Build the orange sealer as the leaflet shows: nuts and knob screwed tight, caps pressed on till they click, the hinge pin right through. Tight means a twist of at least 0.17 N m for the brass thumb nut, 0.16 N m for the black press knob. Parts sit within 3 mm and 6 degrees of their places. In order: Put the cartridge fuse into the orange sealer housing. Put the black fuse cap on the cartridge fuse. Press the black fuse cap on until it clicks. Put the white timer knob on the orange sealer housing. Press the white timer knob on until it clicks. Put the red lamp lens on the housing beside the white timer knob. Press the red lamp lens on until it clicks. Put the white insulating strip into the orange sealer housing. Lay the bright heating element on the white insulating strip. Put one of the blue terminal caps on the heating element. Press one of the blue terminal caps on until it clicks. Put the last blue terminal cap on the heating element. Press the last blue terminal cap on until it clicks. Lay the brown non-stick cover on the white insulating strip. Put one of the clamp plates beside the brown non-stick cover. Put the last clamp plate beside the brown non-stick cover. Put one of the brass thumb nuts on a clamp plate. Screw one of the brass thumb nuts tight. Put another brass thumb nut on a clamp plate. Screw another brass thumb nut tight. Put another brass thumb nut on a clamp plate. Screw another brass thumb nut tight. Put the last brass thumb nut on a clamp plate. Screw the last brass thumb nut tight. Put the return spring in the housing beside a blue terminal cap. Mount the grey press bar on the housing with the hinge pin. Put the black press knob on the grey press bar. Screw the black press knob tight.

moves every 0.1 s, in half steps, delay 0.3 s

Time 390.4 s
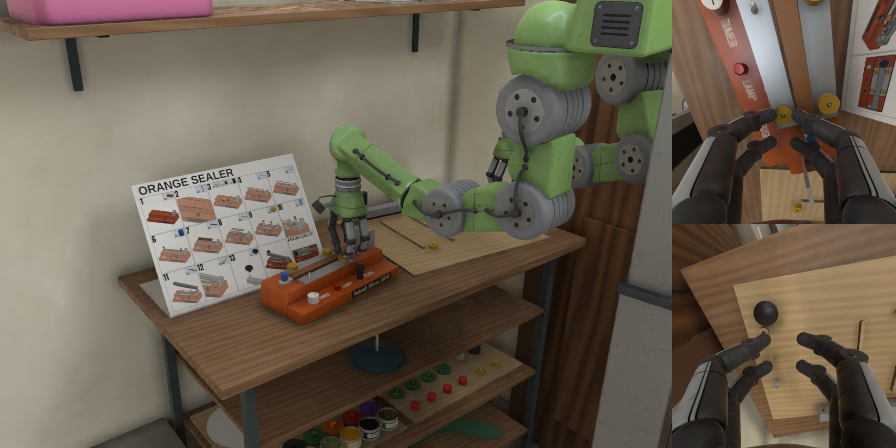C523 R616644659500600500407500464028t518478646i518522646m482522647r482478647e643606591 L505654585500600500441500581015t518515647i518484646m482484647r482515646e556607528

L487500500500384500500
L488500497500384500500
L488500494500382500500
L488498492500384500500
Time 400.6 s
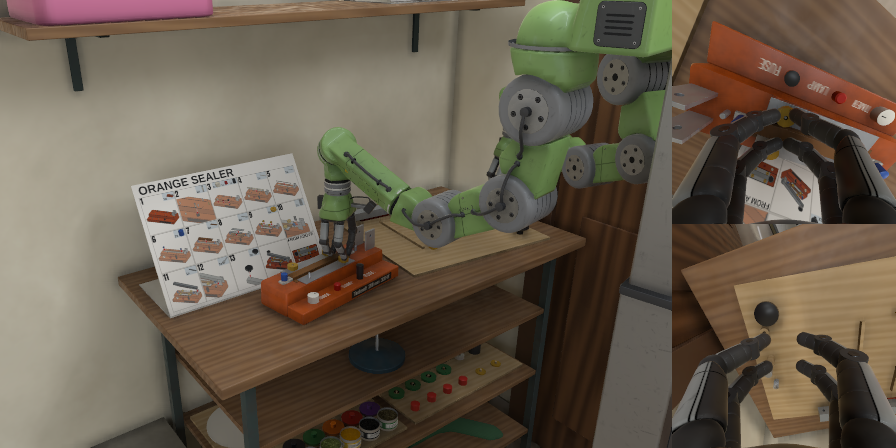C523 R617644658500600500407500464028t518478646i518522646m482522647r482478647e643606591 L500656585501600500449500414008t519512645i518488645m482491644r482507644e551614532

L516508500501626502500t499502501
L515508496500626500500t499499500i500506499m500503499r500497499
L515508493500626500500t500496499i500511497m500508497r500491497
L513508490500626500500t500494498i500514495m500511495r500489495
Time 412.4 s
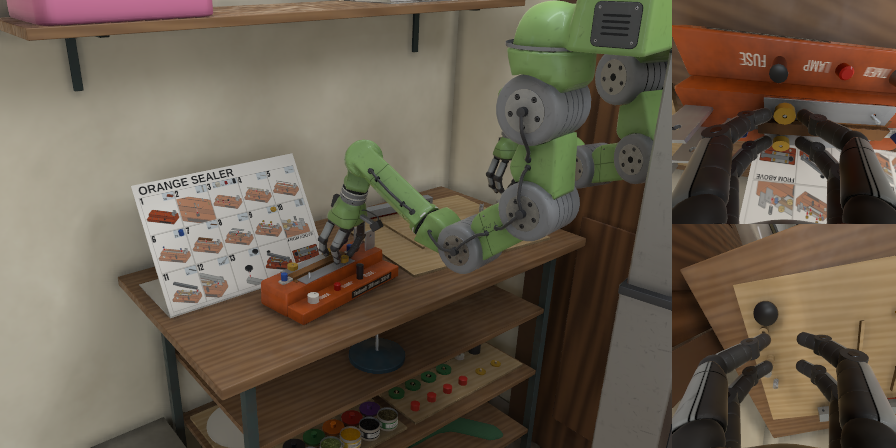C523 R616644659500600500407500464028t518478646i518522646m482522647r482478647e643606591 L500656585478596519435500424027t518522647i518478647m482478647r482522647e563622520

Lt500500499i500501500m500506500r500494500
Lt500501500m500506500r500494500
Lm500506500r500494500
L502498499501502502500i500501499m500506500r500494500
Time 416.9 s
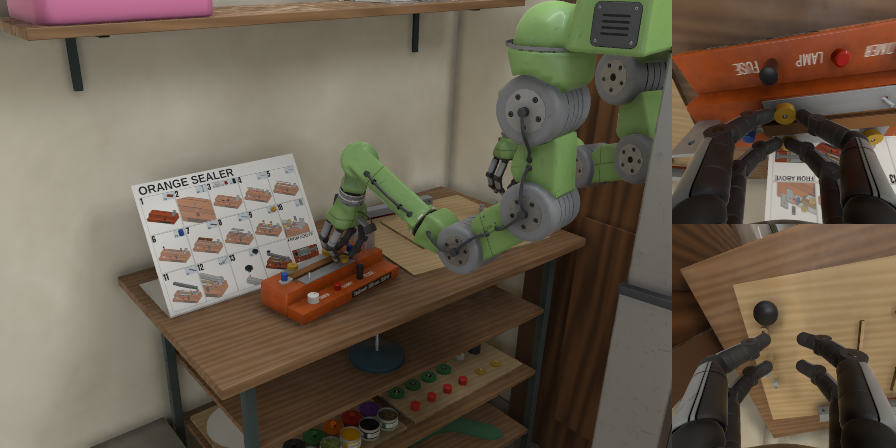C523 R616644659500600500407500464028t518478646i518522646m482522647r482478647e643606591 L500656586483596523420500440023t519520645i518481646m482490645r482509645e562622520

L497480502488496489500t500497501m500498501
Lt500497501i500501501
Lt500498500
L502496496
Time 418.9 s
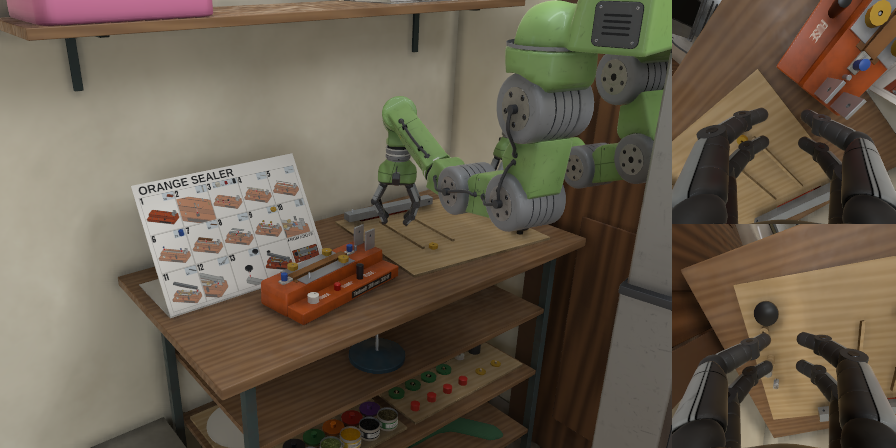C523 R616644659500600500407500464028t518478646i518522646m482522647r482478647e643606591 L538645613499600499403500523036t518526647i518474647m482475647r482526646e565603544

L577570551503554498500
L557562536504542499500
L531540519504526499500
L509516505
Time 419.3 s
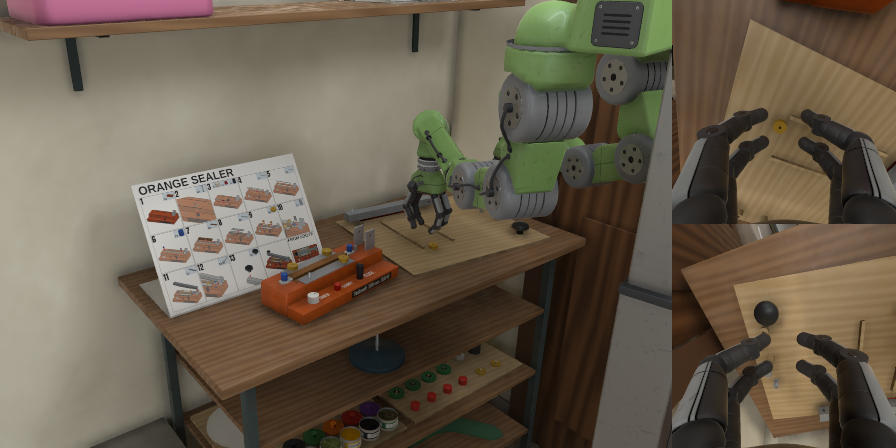C523 R617644659500600500407500464028t518478646i518522646m482522647r482478647e643606591 L559658627500600498426501568036t518526647i518474647m482474647r482526646e573604553

L499502498
hold
hold
hold
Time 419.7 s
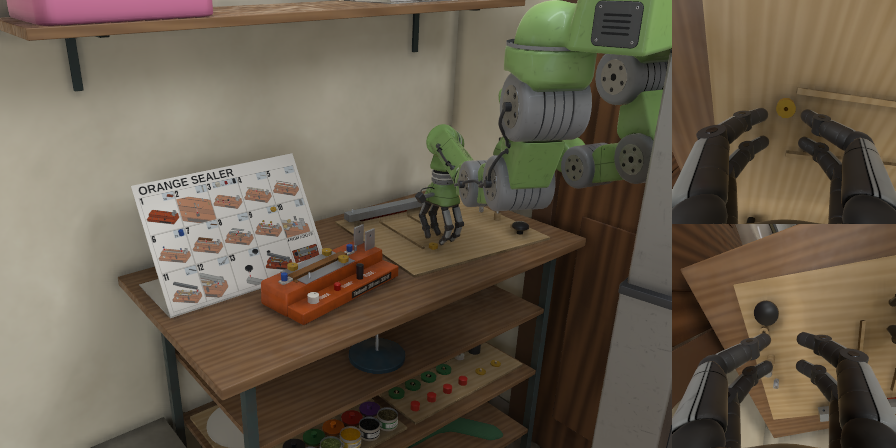C523 R617644659500600500407500464028t518478646i518522646m482522647r482478647e643606591 L567667633500600499442501582036t518526647i518474647m482474647r482526646e576605557

hold
L498500497
hold
L498500497
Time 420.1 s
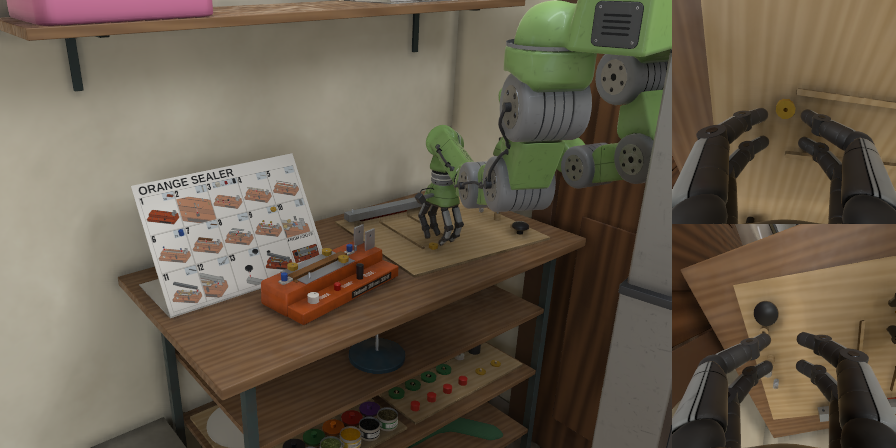C523 R616644659500600500407500464028t518478646i518522646m482522647r482478647e643606591 L567667633500600500442500581036t518526647i518474647m482474647r482526646e576605556

hold
hold
hold
hold
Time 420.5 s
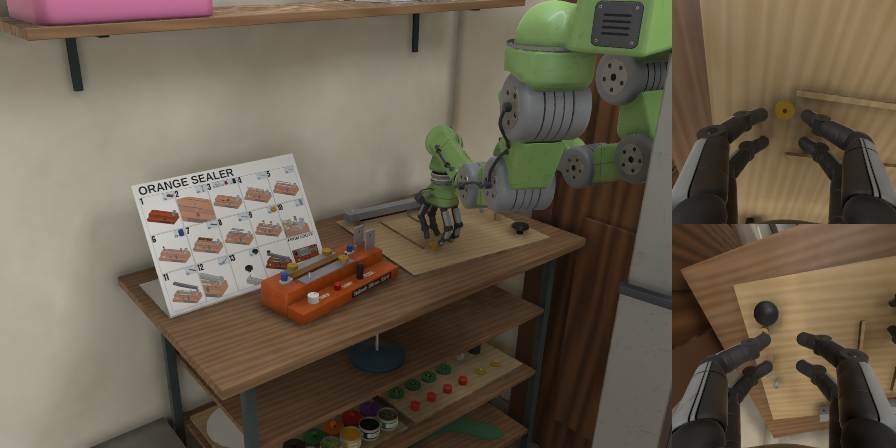C523 R616644659500600500407500464028t518478646i518522646m482522647r482478647e643606591 L566667633500600500442500581036t518526647i518474647m482474647r482526646e576605556

hold
hold
hold
L502498496
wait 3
L500514497
L499526498
L500522497
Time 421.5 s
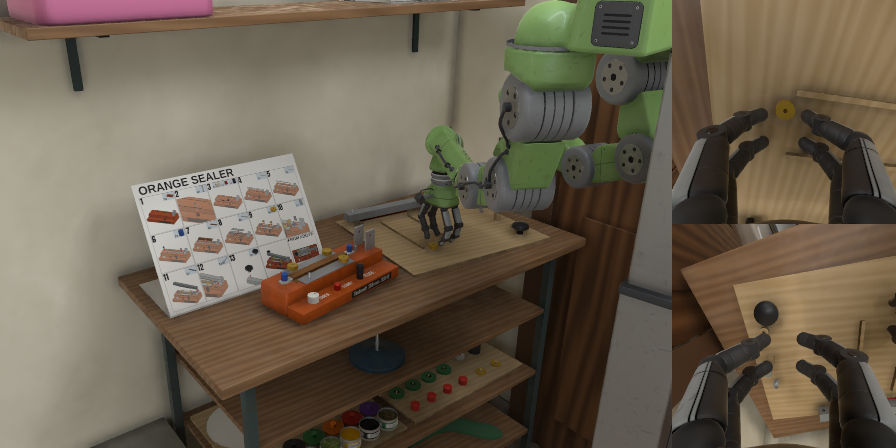C523 R616644659500600500407500464028t518478646i518522646m482522647r482478647e643606591 L567667633500600500442500581036t518526647i518474647m482474647r482526646e576605556

hold
L500500497
hold
Lt500497500i500504500m500503500r500498500
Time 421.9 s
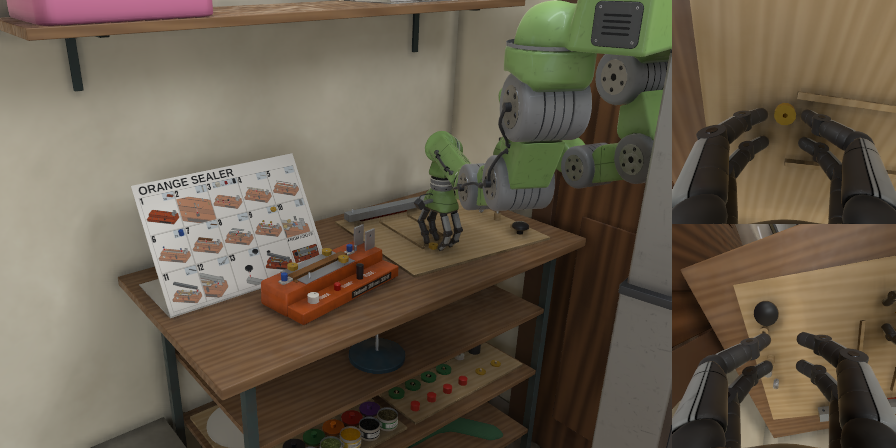C523 R616644659500600500407500464028t518478646i518522646m482522647r482478647e643606591 L567671633500600499442500581036t518526647i518474647m482474647r482526646e576606556

Lt500495500i500506500m500506500r500495500
hold
Lt500495500i500506500m500506500r500495500
Lt500495500i500506500m500506500r500495500
Lt500495500i500506500m500506500r500495500
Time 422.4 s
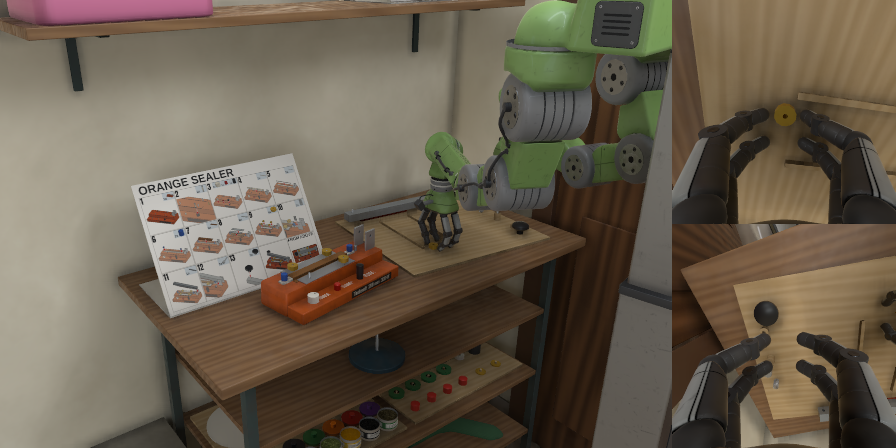C523 R616644659500600500407500464028t518478646i518522646m482522647r482478647e643606591 L567671633500600500442500581031t518523646i518477647m482477647r482524646e576606556

Lt501500500i500501500m500506500r500495500
Lt500501500i500501499m500506500r500495500
Lm500506500r500495500
Lm500506500r500495500
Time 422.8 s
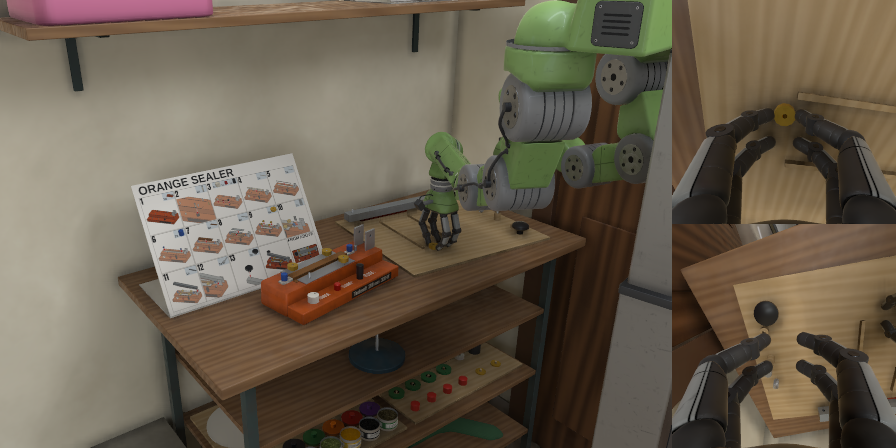C523 R616644659500600500407500464028t518478646i518522646m482522647r482478647e643606591 L567671633500600500442500581021t518519647i518482647m482484647r482518646e576606556

Lm500506499r500495500
Lm500506500r500495500
Lr500495500
Lr500495500
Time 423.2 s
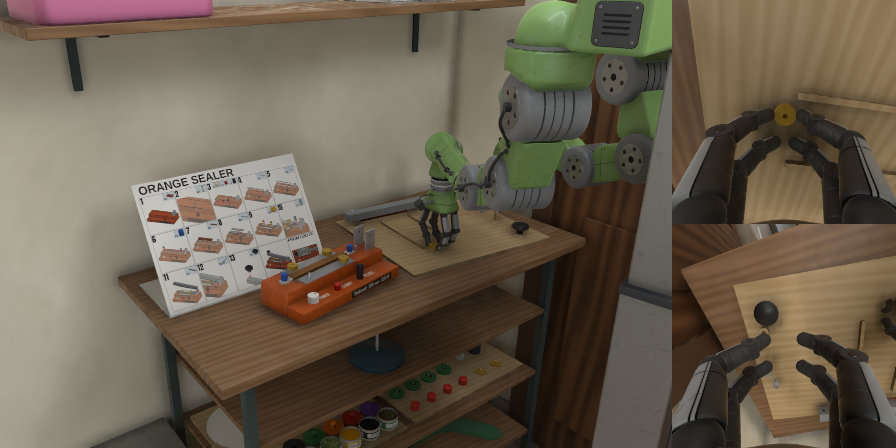C523 R616644659500600500407500464028t518478646i518522646m482522647r482478647e643606591 L567671633500600500442500581022t518520647i518482647m482490647r482513646e576606556

Lt500498499i500502499m500502499r500498499
Lt500494498i500507498m500507496r500494497
Lt500491497i500512496m500512494r500489495
Lt500490497i500514495m500514493r500487494
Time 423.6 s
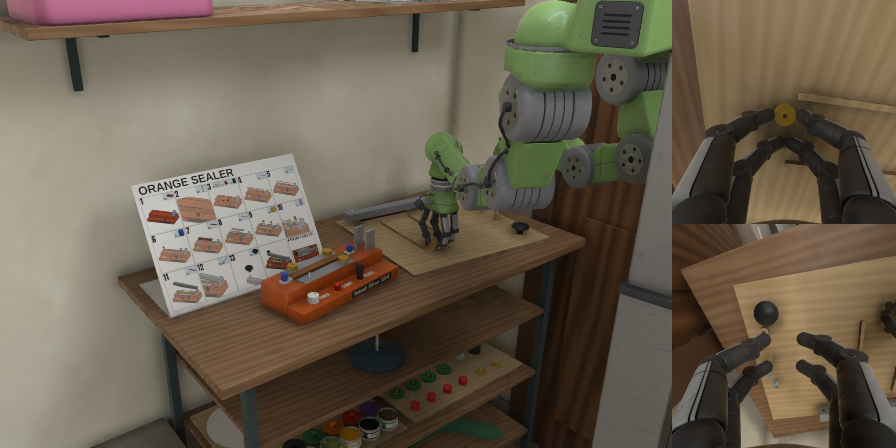C523 R616644659500600500407500464028t518478646i518522646m482522647r482478647e643606591 L567671633500600500442500581022t518520647i518482647m482494648r482508647e576606556

Li500514495
hold
hold
L495480491500488500500
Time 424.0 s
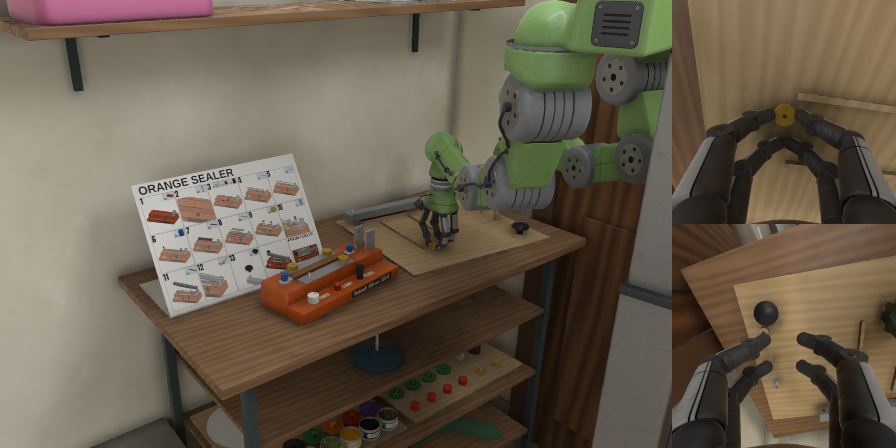C523 R616644659500600500407500464028t518478646i518522646m482522647r482478647e643606591 L567671633500600500442500581019t518518646i518483646m482496646r482507646e576606556

L488464479500474500500
L478462459500454500500
L467470439500436500500
L452470420500420500500
L445470408500412500500
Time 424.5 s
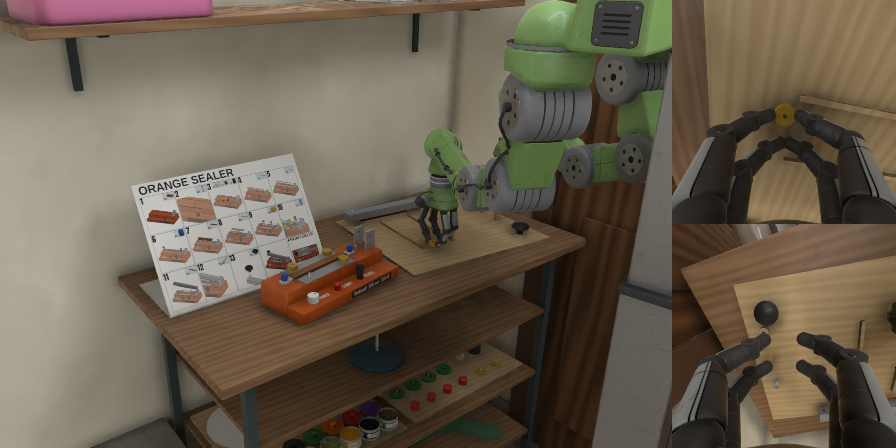C523 R616644659500600500407500464028t518478646i518522646m482522647r482478647e643606591 L565668631500600500435500576018t518518646i518484646m482496646r482507646e575607554

L443470410497408500500
L444472417497408500500
L443474425497408500500
L442478431497408500500
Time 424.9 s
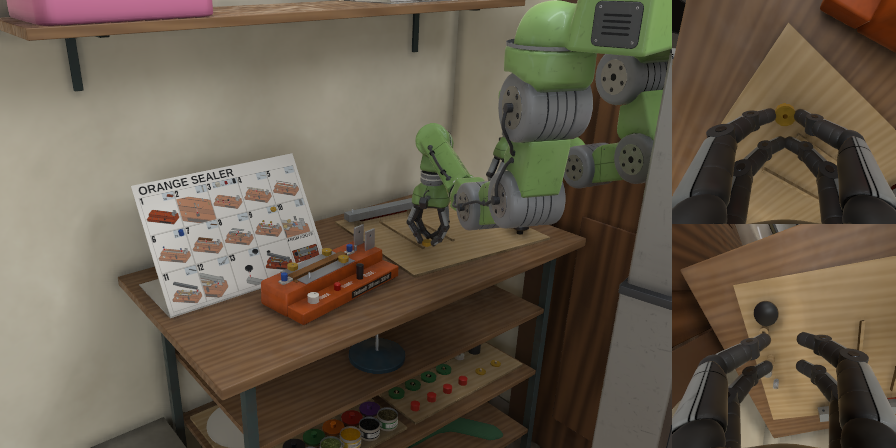C523 R616644659500600499407500464028t518478646i518522646m482522647r482478647e643606591 L557661617500600502406499533018t518518646i518484646m482496646r482507646e573613541

L439478436497408500500
L437478440497408500500
L437482443497408500500
L436484449497408500500
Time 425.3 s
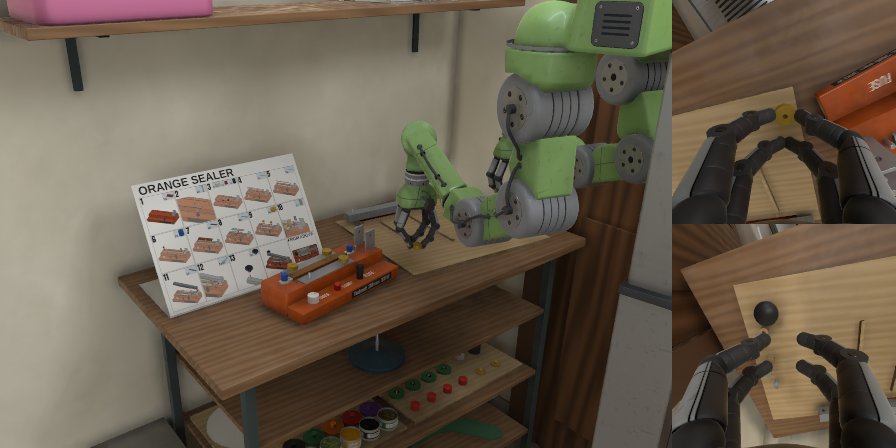C523 R616644659500600500407500464028t518478646i518522646m482522647r482478647e643606591 L545656601500600501405500468018t518518646i518484646m482496646r482507646e571615531

L433486454497408500500
L431486458500408500500
L429488462500410500500
L427490463498410501500
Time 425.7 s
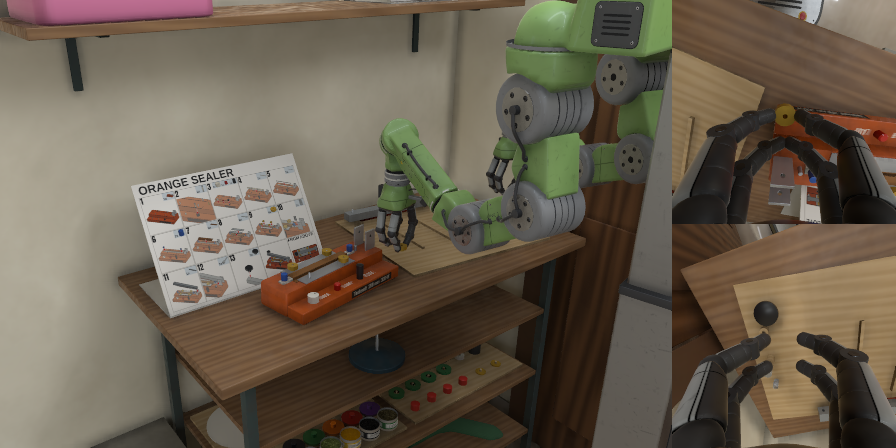C523 R616644659500600500407500464028t518478646i518522646m482522647r482478647e643606591 L532652590500600500444500417018t518518646i518484646m482496646r482507646e567616526

L426492462498410501500
L428494460500410500500
L428494458500410500500
L427496453498410501500
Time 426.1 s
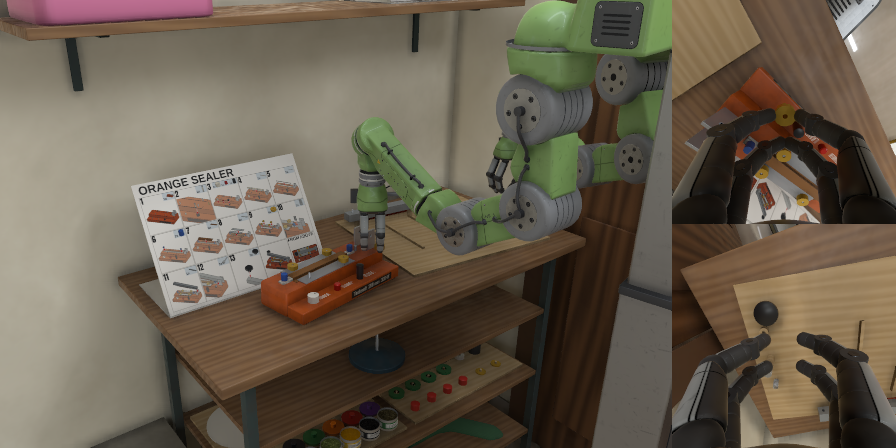C523 R616644659500600500407500464028t518478646i518522646m482522647r482478647e643606591 L517650582500600500507500400018t518518646i518484646m482496646r482507646e561615526

L429500449498410501500
L431500445500410503500
L433500441500410503500
L435502444500412503500
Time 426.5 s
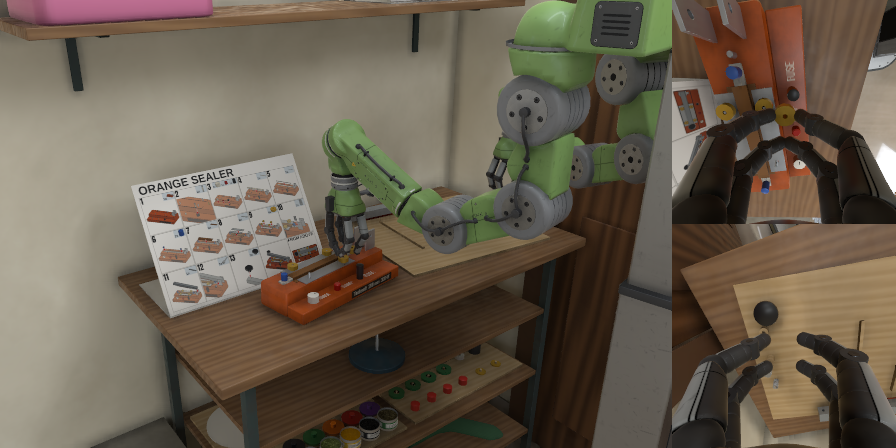C523 R616644659500600500407500464028t518478646i518522646m482522647r482478647e643606591 L502649573501600500566499425018t518518646i518484646m482496646r482507646e554614525

L451512457501428502500
L470520472501446502500
L489516486498470501500
hold
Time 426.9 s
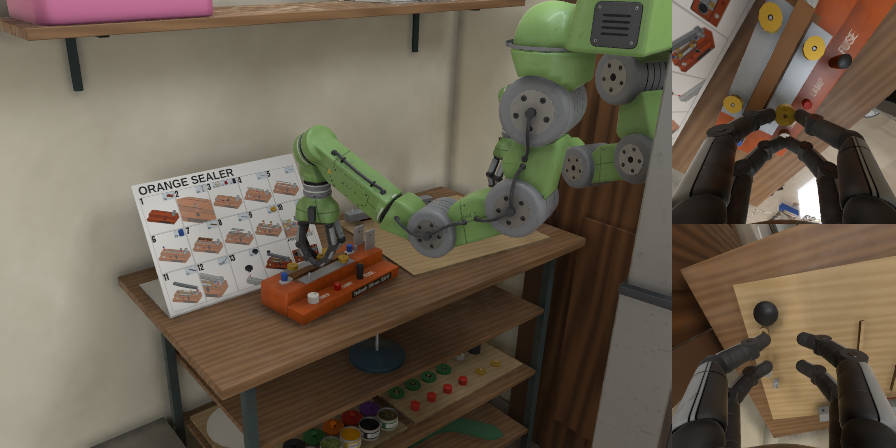C523 R616644659500600500407500464028t518478646i518522646m482522647r482478647e643606591 L487650562500600500598500480018t518518646i518484646m482496646r482507646e547615522

hold
hold
hold
hold
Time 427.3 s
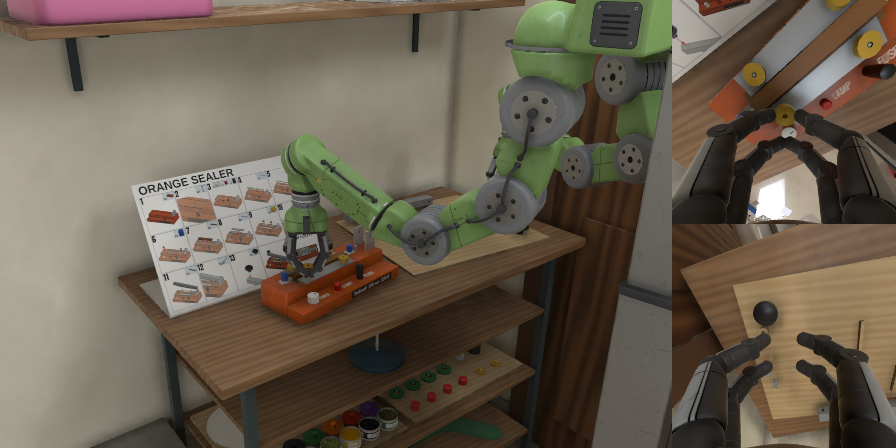C523 R616644659500600500407500464028t518478646i518522646m482522647r482478647e643606591 L483653559500600500600500506018t518518646i518484646m482496646r482507646e545618522

hold
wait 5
L503500500
L503506500
L503508500
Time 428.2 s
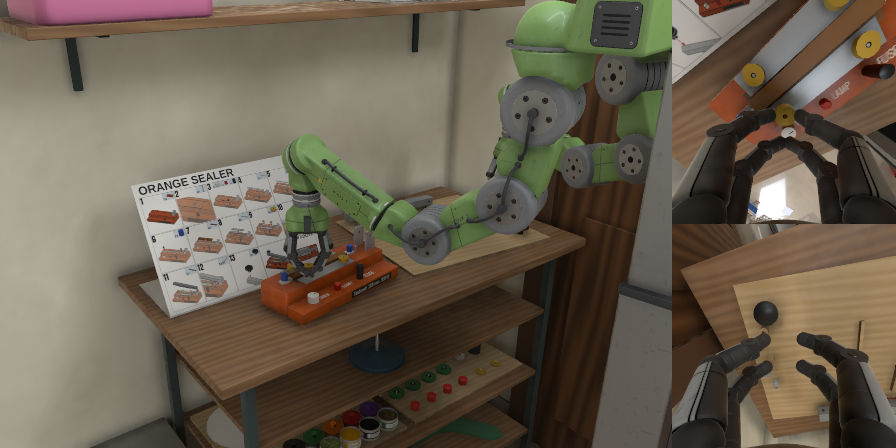C523 R616644659500600500407500464028t518478646i518522646m482522647r482478647e643606591 L483653559500600499600500506018t518518646i518484646m482496646r482507646e545618522

L503506498
L502504496
L502504496
L502504496
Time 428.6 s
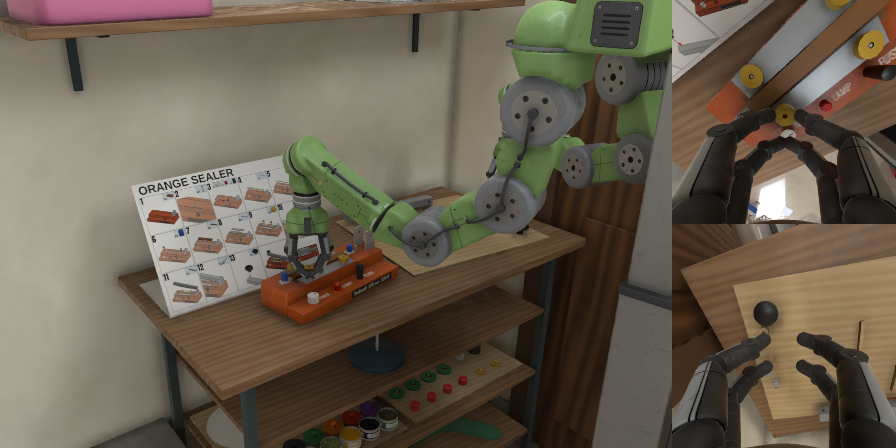C523 R616644659500600500407500464028t518478646i518522646m482522647r482478647e643606591 L483654559500600499600500506018t518518646i518484646m482496646r482507646e545619522

L502502499
L502504499
L502506499
L502508499
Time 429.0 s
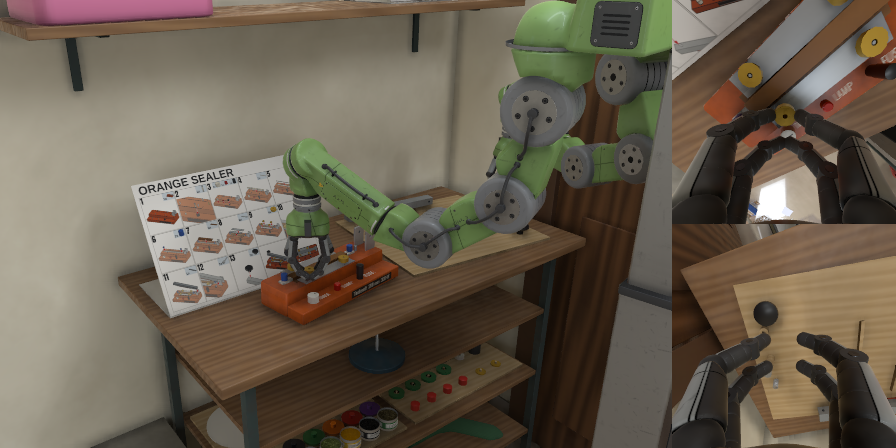C523 R616644659500600500407500464028t518478646i518522646m482522647r482478647e643606591 L483655559500600499600500506018t518518646i518484646m482496646r482507646e545619521

hold
hold
hold
L494498499500550500500
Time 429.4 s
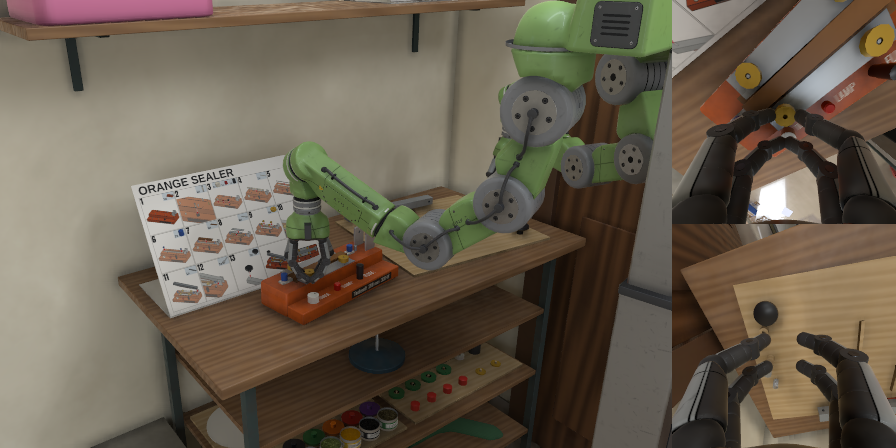C523 R616644659500600500407500464028t518478646i518522646m482522647r482478647e643606591 L483657559500600499600500506018t518518646i518484646m482496646r482507646e545620521

L487496503500600500500
L485496507502622499500
L486496508502622499500
L489496512501624502500
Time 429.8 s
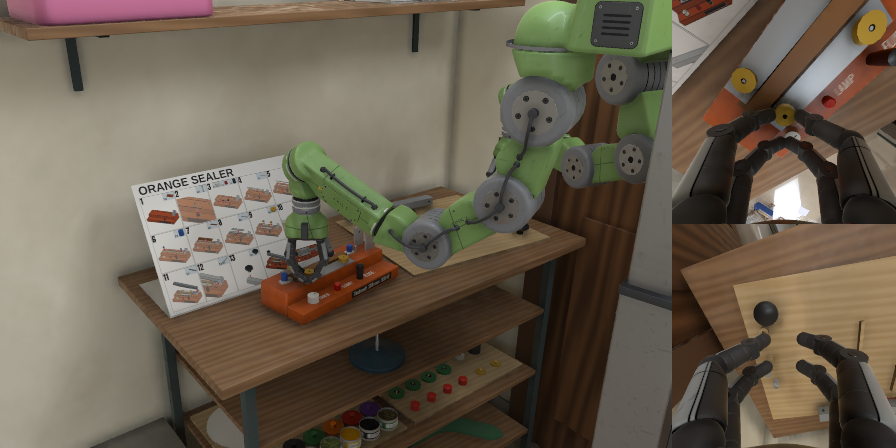C523 R616644659500600500407500464028t518478646i518522646m482522647r482478647e643606591 L482657559500600499598500483018t518518646i518484646m482496646r482507646e545620521

L493496513501624502500
L497496515501624502500
L501496517500624500500
L504496518500624500500
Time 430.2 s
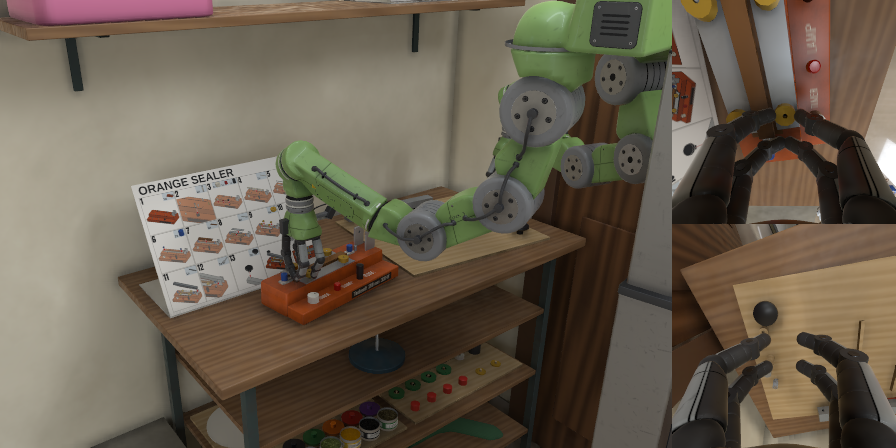C523 R616644659500600500407500464028t518478646i518522646m482522647r482478647e643606591 L479657561500600500549500413019t518518647i518484647m482496646r482507646e543616523

L508498517500624500500
L513498513500624500500
L516496510500624500500
L516496508500624500500
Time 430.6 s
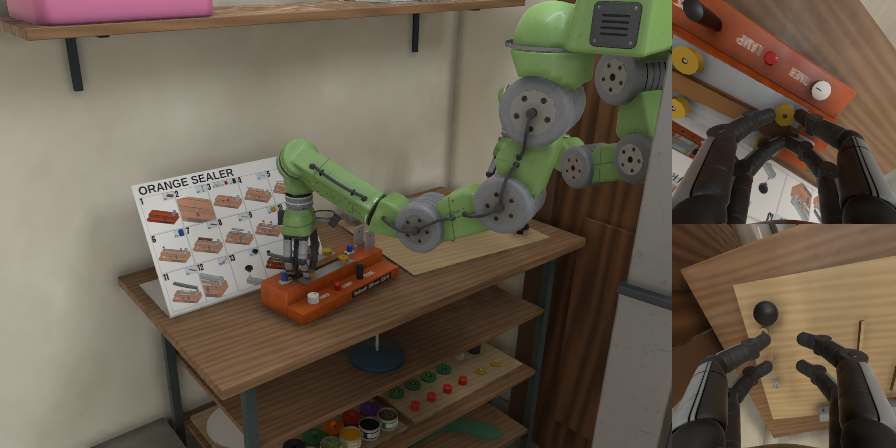C523 R616644659500600500407500464028t518478646i518522646m482522647r482478647e643606591 L479657565500600500463500407019t518518647i518483647m482496646r482507646e542613524

L518498504500624500500
L520498499500624500500
L519496495500624500500
L517496492500624500500
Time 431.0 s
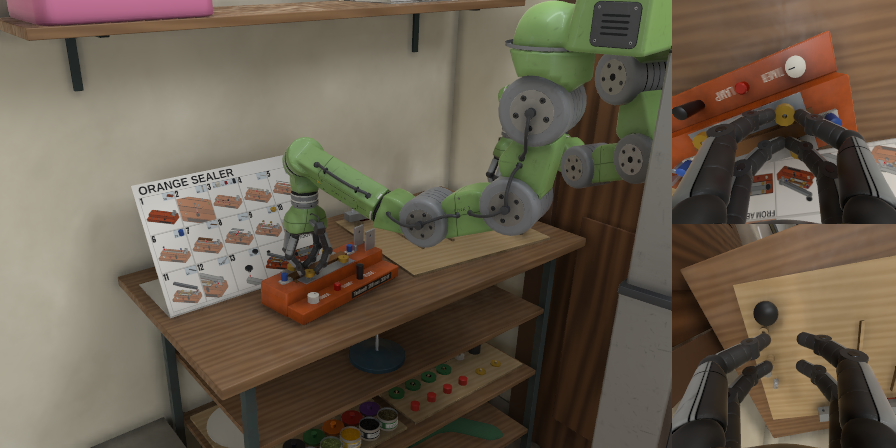C523 R616644659500600500407500464028t518478646i518522646m482522647r482478647e643606591 L482657567500600500404500471019t518517647i518483647m482496646r482507646e544610525

L516498488500624500500
L513498484500624500500
L509496483500624500500
L506498482500624500500
